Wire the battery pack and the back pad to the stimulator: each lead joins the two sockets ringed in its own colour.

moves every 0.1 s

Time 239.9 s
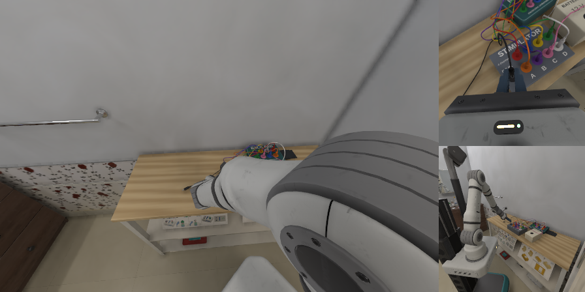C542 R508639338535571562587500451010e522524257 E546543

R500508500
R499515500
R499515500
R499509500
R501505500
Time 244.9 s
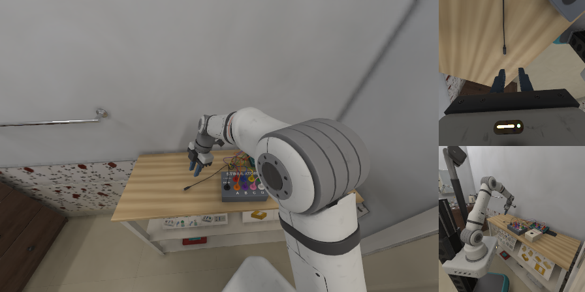C542 R472628343466593483561508421028e525534277 E546543

R484526511489504511500
R487527509489504511500
R490529507489504511500
R493529505489504511500
R496528503490504510500
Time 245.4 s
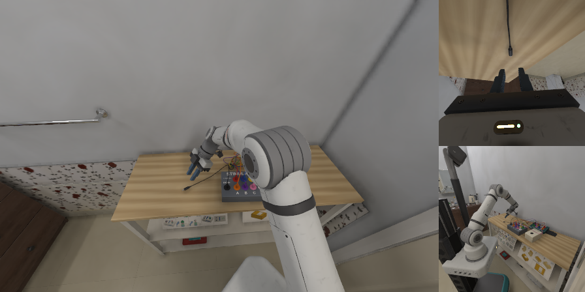C542 R465644348446578467554502416028e523547292 E546543

R498525502492504509500
R499519501494502506500
R500509500497501503500
hold
R500499499
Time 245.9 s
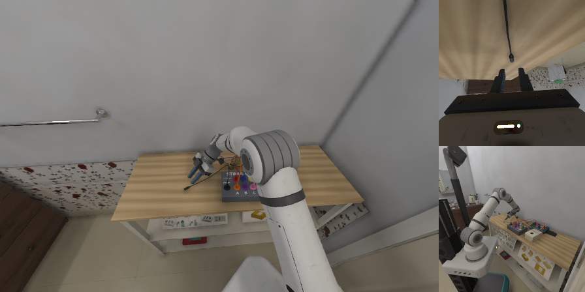C542 R465650348439571464551500414028e524554299 E546543

hold
R495508497
R488520492
R484527489500501500500
R486523491
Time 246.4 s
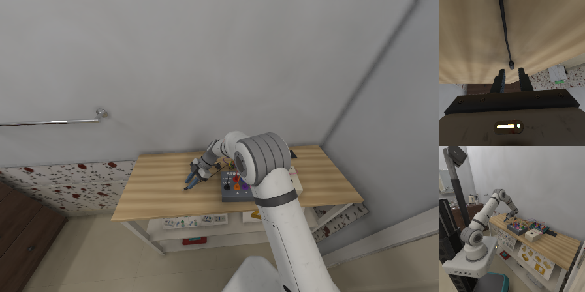C542 R460658345439571464551500414028e521557299 E546543

R491516494
R496511498
R500506500
hold
hold
R501502500500500499473
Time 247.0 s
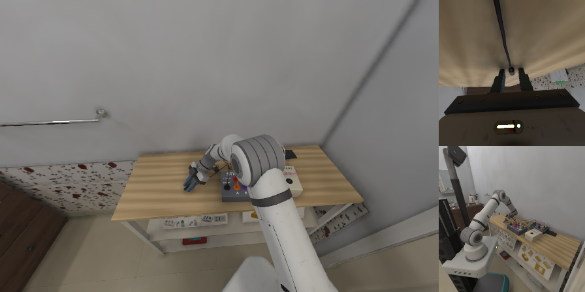C542 R458662344439571464550500414028e519559301 E546543

hold
hold
hold
hold
hold
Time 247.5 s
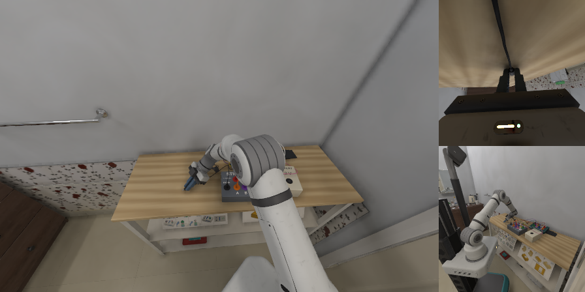C542 R458662344439571464550500414010e519559301 E546543

hold
hold
R501493501503498499500
R504483502506496497500
R510471506511493496500
R518466509514491495500
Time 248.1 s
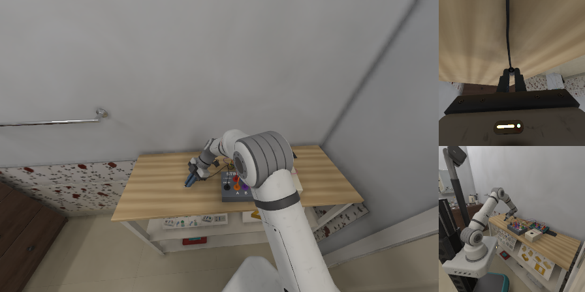C542 R461654346445577469557507418010e520554297 E546543

R527465514515490494500
R534467515515490494500
R539470516515490494500
R542473516515490494500
R544476515515490493500
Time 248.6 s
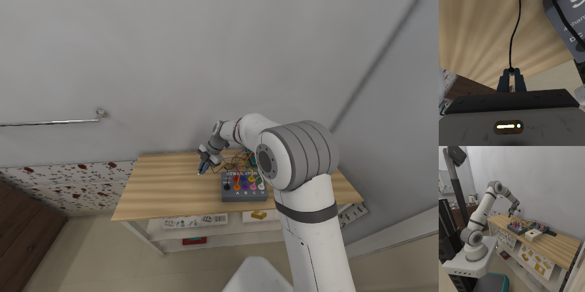C542 R480638354458589483572521434010e528541288 E546543

R545480513515490493500
R547482510515490494500
R548484509515489494500
R550485508515489494500
R550488506515490493500
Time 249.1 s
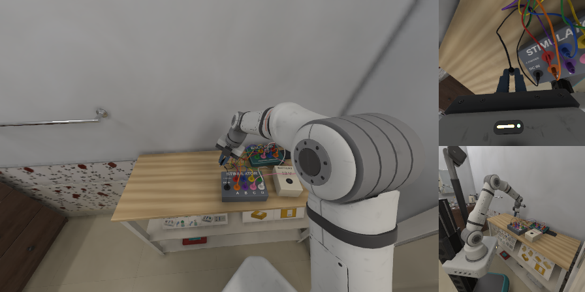C542 R505629359470595501585528455010e538532278 E546543

R551490504515491493500
R551491502515490494500
R551492500515490494500
R551494498515490494500
R551496496515490494500
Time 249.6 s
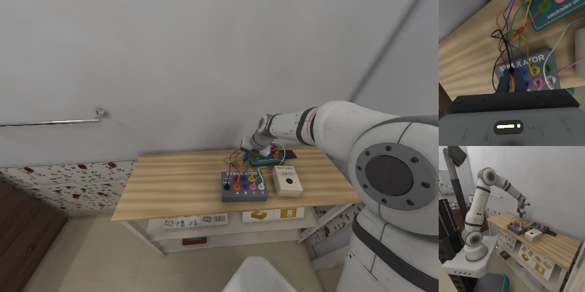C542 R529625359477595521593528477010e547524266 E546543

R551498495515490494500
R551500493515490493500
R551501491516490493500
R551503489516490494500
R547505488514491494500
